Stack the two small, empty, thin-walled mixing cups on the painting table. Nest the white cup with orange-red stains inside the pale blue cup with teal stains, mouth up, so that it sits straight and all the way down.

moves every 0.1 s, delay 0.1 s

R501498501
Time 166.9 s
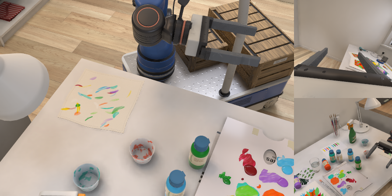C551 R569635402598507479480487403128

R497500499501502501500
R491502496503505502496
R484505492505509504500
R479507488507512505496
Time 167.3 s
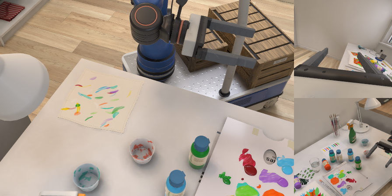C551 R565637400596510473474490404124

R474508486508514506500
R471510484509516507497
R470510484509517508500
R469511484509517508497
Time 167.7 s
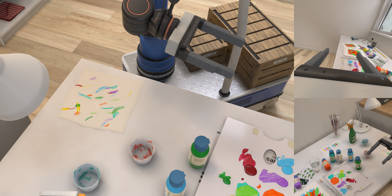C551 R553641393587523456455499411117

R468511485509517508500
R468511485509517508497
R468511485510517508500
R468511484510517507497
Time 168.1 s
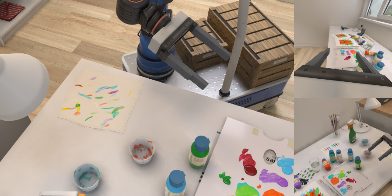C551 R540646387572538442436505424111

R468510485509517507500
R468511486509518508496
R468511486509517508500
R467511486510517508497
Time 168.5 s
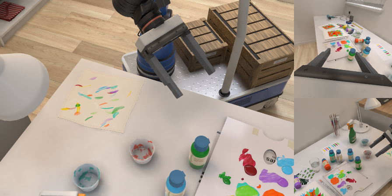C551 R528651382555550433421507440104

R466513485510517508500
R466515485509517508497
R465521482509517508500
R464528479510517508500
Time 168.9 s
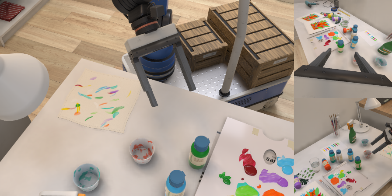C551 R514657375533564431408505460098

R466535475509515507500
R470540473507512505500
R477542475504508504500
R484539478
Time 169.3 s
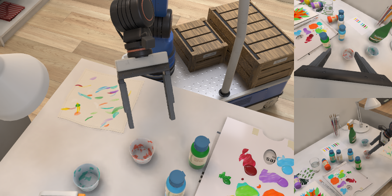C551 R499674363514574434402501480098

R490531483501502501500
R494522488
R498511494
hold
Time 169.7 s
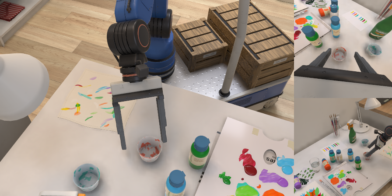C551 R496684358513575435402500482098

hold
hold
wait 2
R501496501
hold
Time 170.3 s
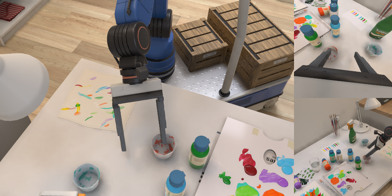C551 R496685358512575435402500482098

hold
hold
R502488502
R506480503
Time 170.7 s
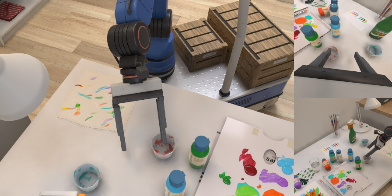C551 R496684358512575435402500482098

R519482506
R529492507500500501496
R531500507
R525505506499500500491
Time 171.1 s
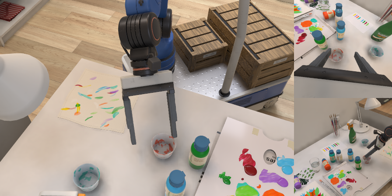C551 R504679360512575435402500482098

R515511503
R506515500500500500488
R502516499
R501513499
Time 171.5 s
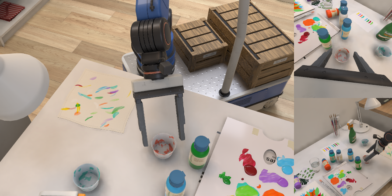C551 R509685360512574434402499482086

R501507500
hold
hold
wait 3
R500498501500500500478
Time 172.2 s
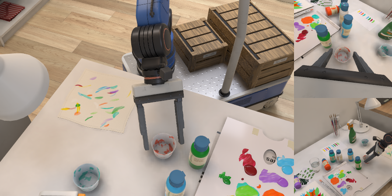C551 R510688360512575434402500482086

hold
hold
hold
R501498501
hold
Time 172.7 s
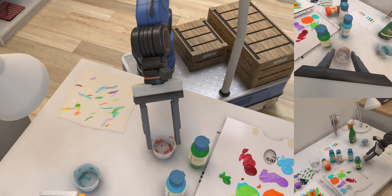C551 R510688360512575434402500482067

hold
hold
R499488500
R498476499
R496463499
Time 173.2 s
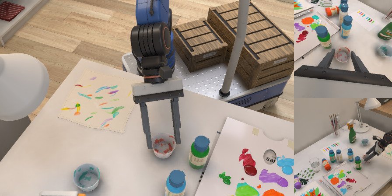C551 R509684360512575434402500482067

R493456498
R482456493500502500500
R470463486500504500500
R459479481500507500500
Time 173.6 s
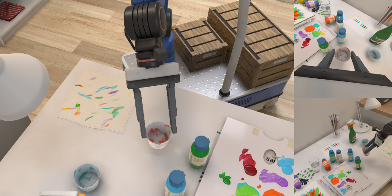C551 R504669358511575434401500484067

R453492479499508500500
R454501480499508500500
R460501483499508500500
R472501488500506501500
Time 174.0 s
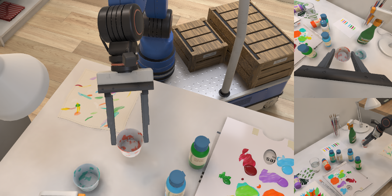C551 R485667349505575434400500494067

R482499492500504501500
R491499496
hold
hold
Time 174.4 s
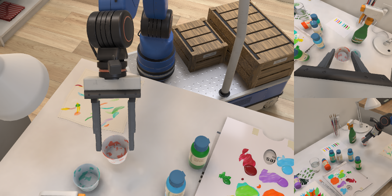C551 R478668346501575434400500498067

hold
R491499497499501500500
R480502492499502500500
R468505486500503500500
R463507484500504500500
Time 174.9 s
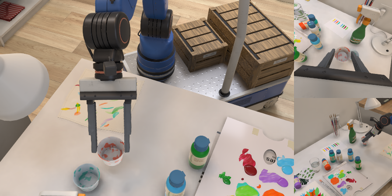C551 R473668344500574433400500500067

R465511485500504500500
R474515489
R485519494499502501500
R493523498
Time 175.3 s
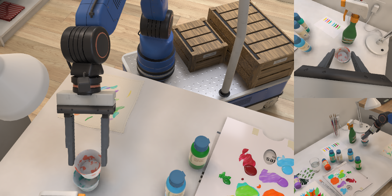C551 R461673338497575434400500504067

R499519500
R501515501500500500500
R501508502
R501506502
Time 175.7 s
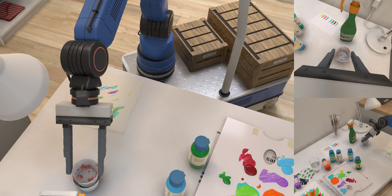C551 R459683337496574433400500505067

hold
hold
hold
R500498501500500500500
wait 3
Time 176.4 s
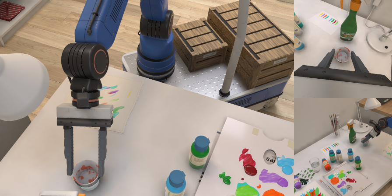C551 R459684337496574433400500505067

R501497501500500500515
hold
hold
hold
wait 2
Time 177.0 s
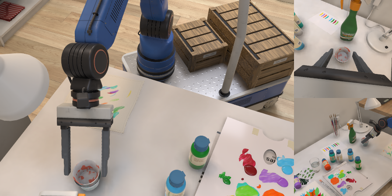C551 R459684337496574433400500505082

R500498501500500500503
R501493504
R501485507500500500506
R501474512
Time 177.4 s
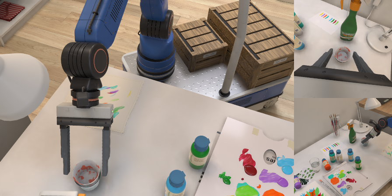C551 R459681339496574433400500505091

R501466517500500500505
R502460523
R502457526500500500503
R501461526
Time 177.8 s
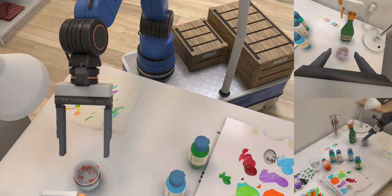C551 R460667347496574433400500505099

R501466523
R501474517
R501481512
R501489507
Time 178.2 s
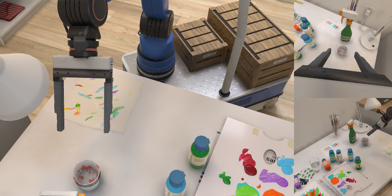C551 R460657354496574433400500505099

hold
R500498501
hold
hold
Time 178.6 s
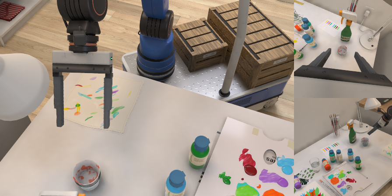C551 R460655355496574433400500505099

hold
hold
hold
hold
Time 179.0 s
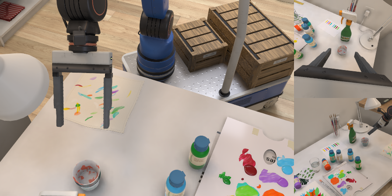C551 R460655355496574433400500505099

hold
hold
hold
hold
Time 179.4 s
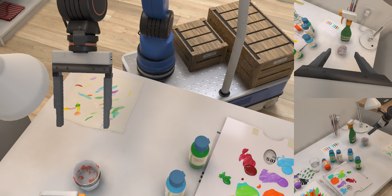C551 R460655355496574433400500505099

done
